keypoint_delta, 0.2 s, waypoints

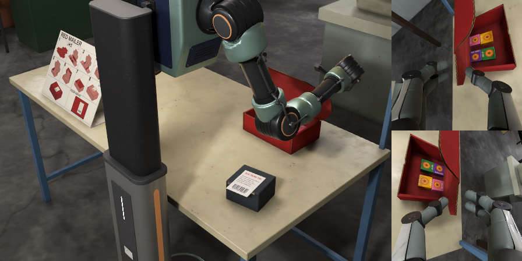R 422 809 1562, -10 66 74, 60 -55 58, 30, tips 0 -24 145, 12 23 147, -12 23 147. L 222 809 1794, 72 66 -21, -66 55 -51, 29, tips 0 24 146, 12 -23 147, -12 -22 147. Base. Camera 1048, -1 52 85, 100 3 0

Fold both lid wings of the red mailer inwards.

R510490511498520470504533474t500500500i500500500m500500500 L511491509468522500480531510t500500500i500500500m500500500 B500500500
